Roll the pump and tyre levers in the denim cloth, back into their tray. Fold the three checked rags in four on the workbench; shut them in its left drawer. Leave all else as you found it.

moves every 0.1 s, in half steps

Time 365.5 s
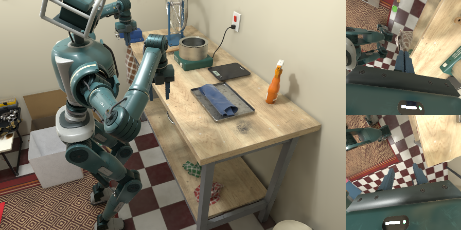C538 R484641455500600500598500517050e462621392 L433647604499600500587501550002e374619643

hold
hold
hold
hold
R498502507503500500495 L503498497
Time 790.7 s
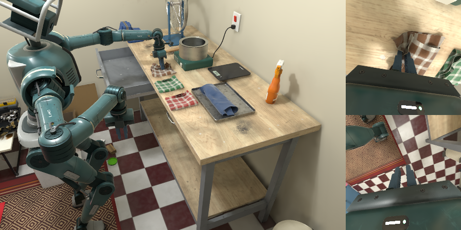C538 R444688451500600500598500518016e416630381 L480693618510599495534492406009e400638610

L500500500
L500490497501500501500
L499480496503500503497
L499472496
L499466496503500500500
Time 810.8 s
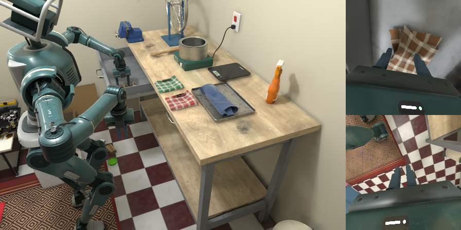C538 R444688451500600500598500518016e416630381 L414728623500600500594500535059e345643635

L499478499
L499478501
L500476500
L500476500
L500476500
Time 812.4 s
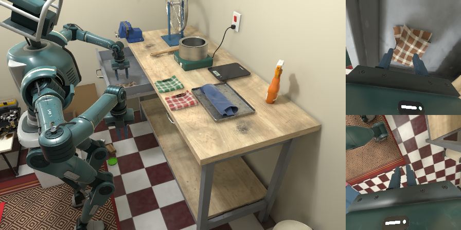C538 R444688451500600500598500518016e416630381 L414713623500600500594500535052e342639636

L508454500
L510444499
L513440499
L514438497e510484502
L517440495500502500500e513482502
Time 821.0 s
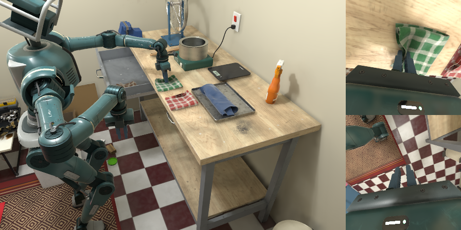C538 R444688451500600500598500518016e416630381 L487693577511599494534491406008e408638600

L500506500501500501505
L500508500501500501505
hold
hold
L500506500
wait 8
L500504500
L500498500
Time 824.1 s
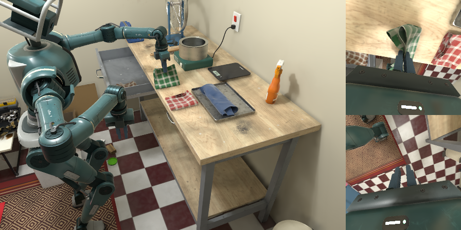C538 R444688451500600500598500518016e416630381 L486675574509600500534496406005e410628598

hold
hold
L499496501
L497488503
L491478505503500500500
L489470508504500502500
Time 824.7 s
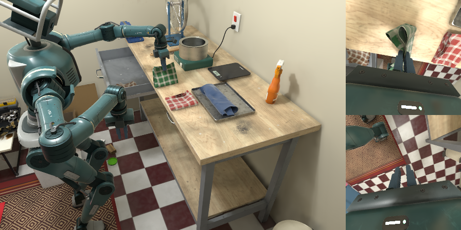C538 R444688451500600500598500518016e416630381 L485671575509600501534498406005e409627599

L483468514504500502500
L477470519504498502500
L468478528501486501500
L461484532500474500500
L453492540500468500500
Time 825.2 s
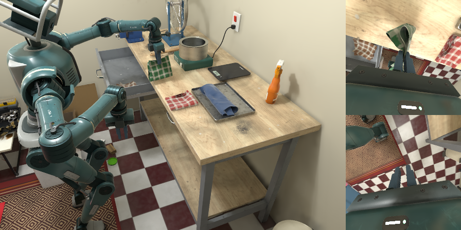C538 R444688451500600500598500518016e416630381 L478665581509600504544500410005e404624606

L448498547500466500500
L445500550500464503500
L444500548500464503500
L444500548500464500500
L442500550500464500500
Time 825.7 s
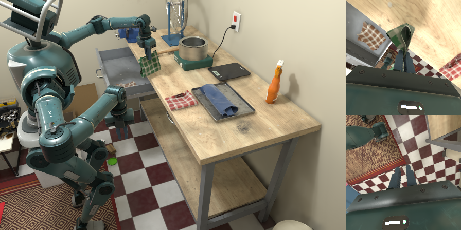C538 R444688451500600500598500518016e416630381 L461665596507600507574499432005e390624619

L445500550499464501500
L447502551499464501500
L448504553501466501500
L451506556501466501500
L454508558500466500500
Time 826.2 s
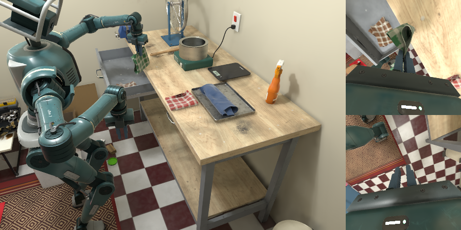C538 R444688451500600500598500518016e416630381 L447666611504600508592500461005e376626629

L456510559500468500500
L456510559499468501500
L456512561499468501500
L456512561501468501500
L456510559503468500500
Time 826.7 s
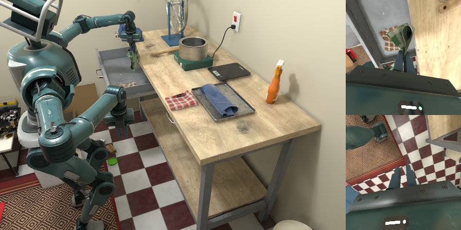C538 R444688451500600500598500518016e416630381 L435669628501600509600500491005e362628634

L456510559500468500500
L458510560500468500500
L456512561500466500500
L459516561500466500500
L465520556501474501500
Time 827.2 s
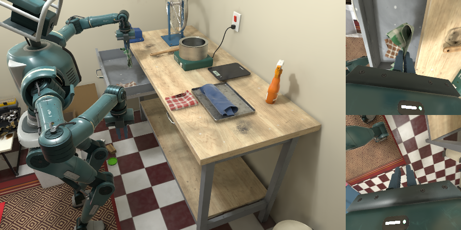C538 R444688451500600500598500518016e416630381 L424672643499600508598500519005e350630636

L472524552501480501500
L479528545500488500500
L482532542500492500500
L486534538501494499500
L488536537
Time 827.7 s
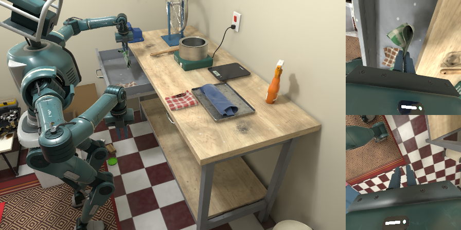C538 R444688451500600500598500518016e416630381 L418680655497600508595500531005e346632636

L489538535500496500500e496502501
L491540534500494500500
L495538530
L497538523500496500500
L498536516
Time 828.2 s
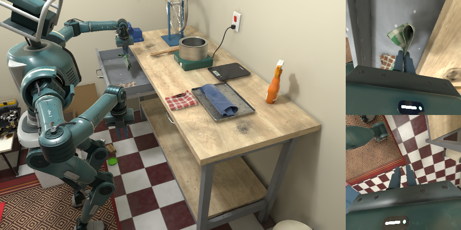C538 R444688451500600500598500518016e416630381 L416692665497600508594500535005e346634636

L501534510
L503532506
L503534503
L504532502
L504528502
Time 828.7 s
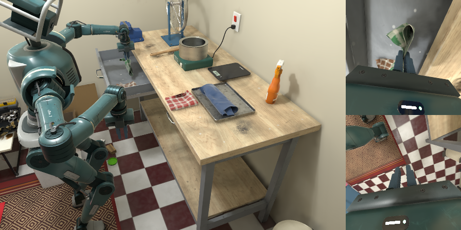C538 R444688451500600500598500518016e416630381 L417701666497600508594500535005e348636636

L504520502
L503512500
L500506500
hold
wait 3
L503502500
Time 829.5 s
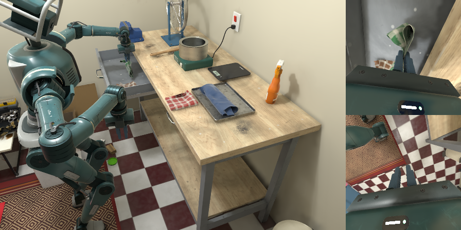C538 R444688451500600500598500518016e416630381 L417704666497600508594500535005e349637636

L504504502
L508510503
L511514503
L510518504
L507520504
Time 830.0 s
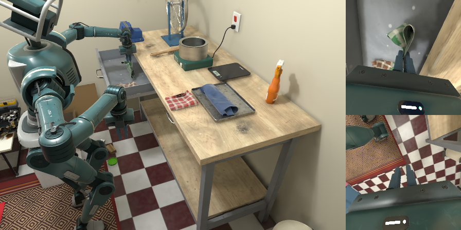C538 R444688451500600500598500518016e416630381 L419706666497600508594500535005e352639635

L500520500
L490518496
L483512494
L479510492
L478508491
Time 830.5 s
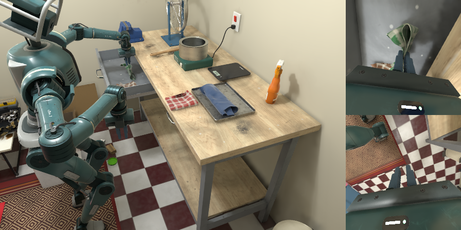C538 R444688451500600500598500518016e416630381 L417711666497600508594500535005e350639635

L475508491
L478510491
L479514492
L482516493
L482516493
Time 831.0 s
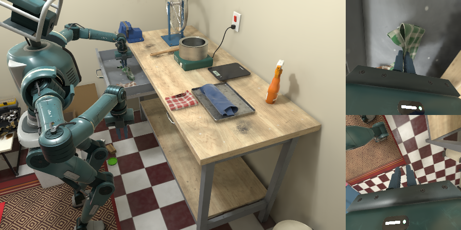C538 R444688451500600500598500518016e416630381 L411715663497600508594500535005e344639636

L482516493
L479516492
L480516494
L485516493
L486518494
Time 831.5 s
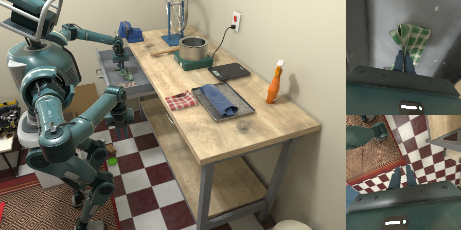C538 R444688451500600500598500518016e416630381 L406719662497600508594500535005e339639636

L487518495
L489518497
L489516497
L489516497
L490518496
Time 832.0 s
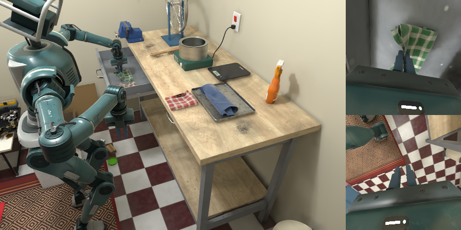C538 R444688451500600500598500518016e416630381 L402724660497600508594500535005e338640635

L492516497
L492512497
L493512498
L494512497
L496510498
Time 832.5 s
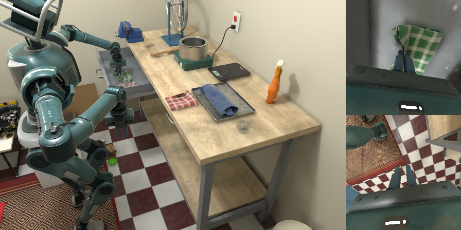C538 R444688451500600500598500518016e416630381 L400728660497600508594500535005e337641635

L496510498
hold
L499504499
hold
hold
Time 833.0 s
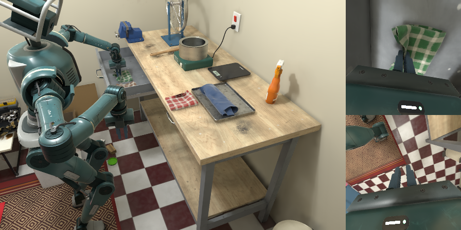C538 R444688451500600500598500518016e416630381 L400730659497600508594500535005e337641635

hold
L500500500500500500540
L500500500500500500540
L500500500500500500540
L500500500500500500532
hold
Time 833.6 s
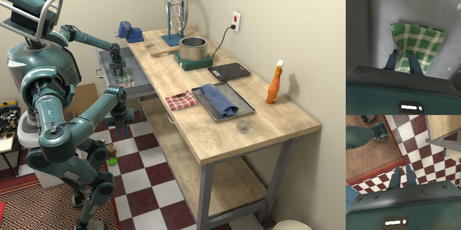C538 R444688451500600500598500518016e416630381 L400730659497600508594500535031e337641635

hold
hold
hold
L500498500
hold
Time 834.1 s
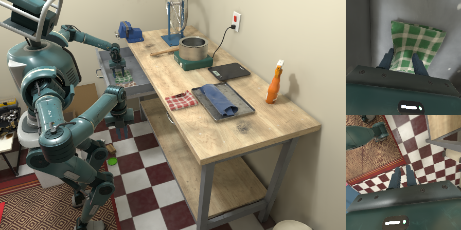C538 R444688451500600500598500518016e416630381 L400729659497600508594500535050e337641635

L497496500
hold
L499498499
L500498500
hold
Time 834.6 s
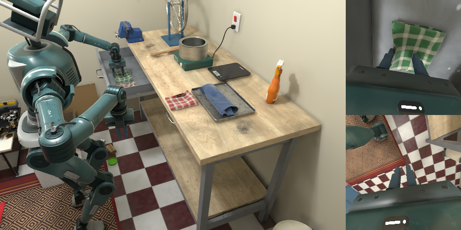C538 R444688451500600500598500518016e416630381 L399729659497600508594500535050e336641635

hold
hold
L500500500500500500535
hold
L499498499
hold
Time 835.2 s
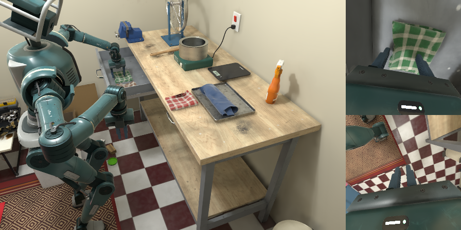C538 R444688451500600500598500518016e416630381 L399728659497600508594500535075e336640635

L500500500
hold
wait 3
L500498500
L500496500
L500494500
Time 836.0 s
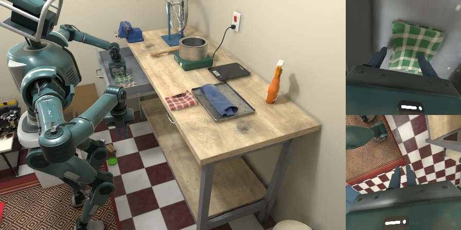C538 R444688451500600500598500518016e416630381 L399728659497600508594500535085e336640635

L500494500
L500494500
L500494500
L500494500
L500494500
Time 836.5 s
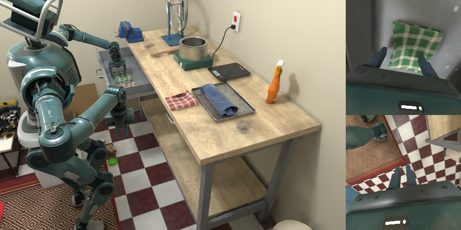C538 R444688451500600500598500518016e416630381 L399727659497600508594500535085e335640635

L500496500
L500496500
L500494500
L500492500
L500486500
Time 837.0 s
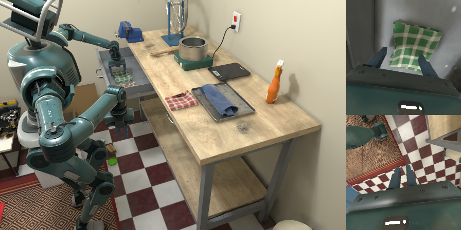C538 R444688451500600500598500518016e416630381 L399725659497600508594500535085e335639635

L500478500
L500472500
L500468500
L501466501
L501466501
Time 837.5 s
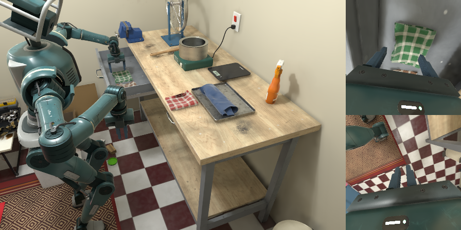C538 R444688451500600500598500518016e416630381 L399718659497600508594500535085e332637635

L501466499
L501468499
L501470501
L501476501
L500486500
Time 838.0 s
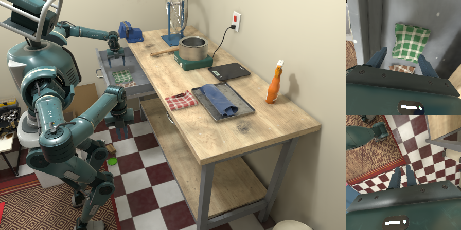C538 R444688451500600500598500518016e416630381 L400709659497600508594500535085e331636635

L500492500
hold
hold
hold
L502496493500500500471
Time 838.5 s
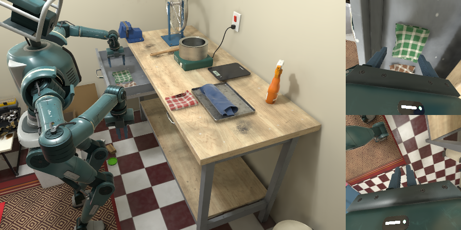C538 R444688451500600500598500518016e416630381 L400708659497600508594500535085e330635635

L505488487
L509476478
L513468465
L518468452500504500500
L520472445500508500500
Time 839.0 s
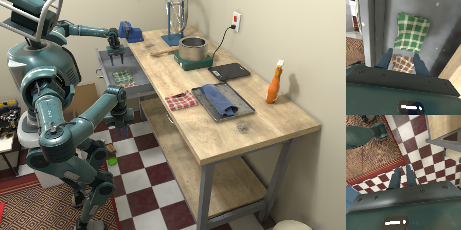C538 R444688451500600500598500518016e416630381 L402701651498600508594499534056e330635635

L524480441501512499500
L524486441501514499500
L522488442500514500500e515496505
L518490449500512500500e514494503
L514494462499508499500
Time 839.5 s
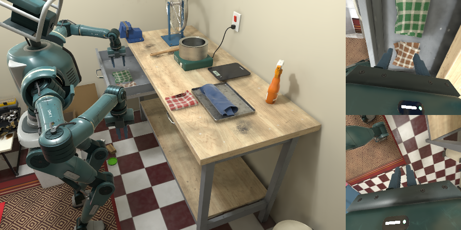C538 R444688451500600500598500518016e416630381 L408697636500600510598498522056e334634635

L508498476499506499500
hold
L501500499500500500500
hold
hold
L500500497500504500484
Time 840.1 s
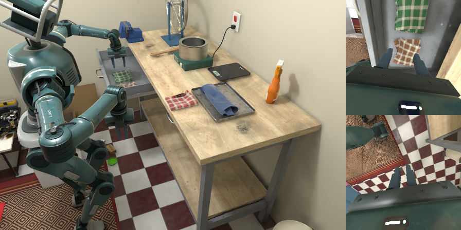C538 R444688451500600500598500518016e416630381 L409696633500600510598498520056e335634636

L499502496500510500500
L499504493499516501500
L496504490499522501500
L495504486499528501500
L495504486497532503500
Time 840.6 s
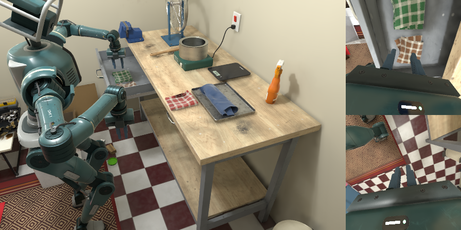C538 R444688451500600500598500518016e416630381 L409697630501600509600499502040e334634635

L496506484497532503500
L496506484497534503500
L495506486499532501500
L495506486499532501500
L495506486497532503500
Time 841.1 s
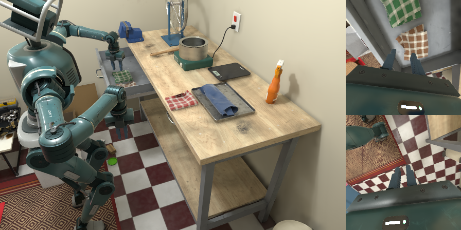C538 R444688451500600500598500518016e416630381 L407699626501600507596501471040e333635635

L496508487497534503500
L496510487497532503500
L495510489497532503500
L495512489497532500500
L495514489497532500500
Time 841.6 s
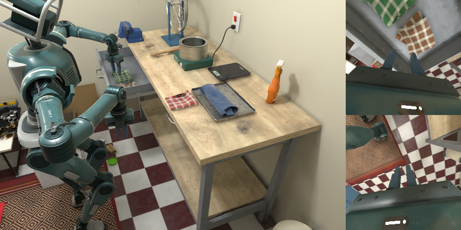C538 R444688451500600500598500518016e416630381 L406702623501600504582501442040e332635635

L496514490499534501500
L496516490499534501500
L496520490499532501500
L496520493499532501500
L494520494497532500500
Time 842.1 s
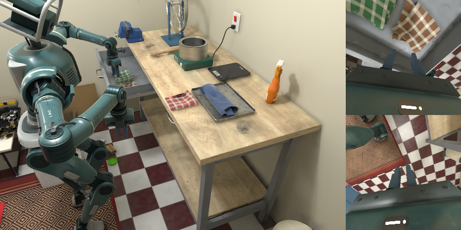C538 R444688451500600500598500518016e416630381 L405706620501600502559501419040e332636635

L494520494497532500500
L494518494499530501500
L497516494499526501500
L499512496500518500500
L499506499500510500500
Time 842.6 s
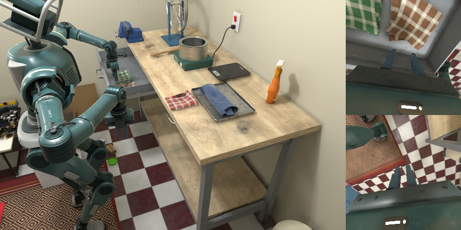C538 R444688451500600500598500518016e416630381 L404711619500600500538500407040e333637635

L499502499
L500502500500502500500
L500500500
hold
L500500500500500500488
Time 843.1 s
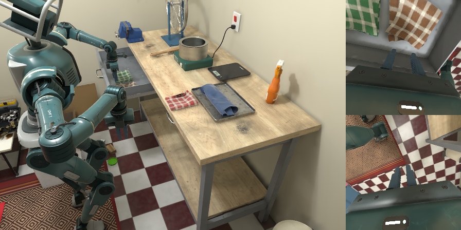C538 R444688451500600500598500518016e416630381 L403711618500600500534500406040e333637635

L503502503
L508504506499500501500
L518508510e524502502
L525512515498500504500e531502503
L528516518497500506500
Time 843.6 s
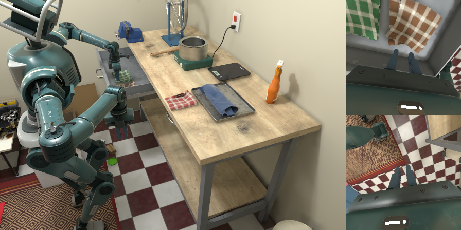C538 R444688451500600500598500518016e416630381 L407713621498600499534500406028e337637636

L531518520497500506500
L532518519500500506500
L532518519500500506500
L529518519498500504500
L525520515498500504500
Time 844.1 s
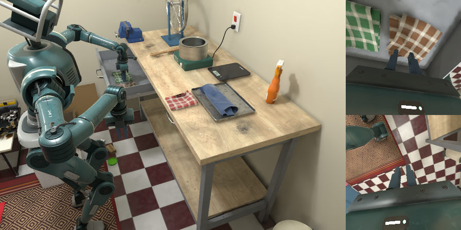C538 R444688451500600500598500518016e416630381 L416718626493600497534500406028e348641635

L517520509
L508520506
L504520504
L503522503
L503522500
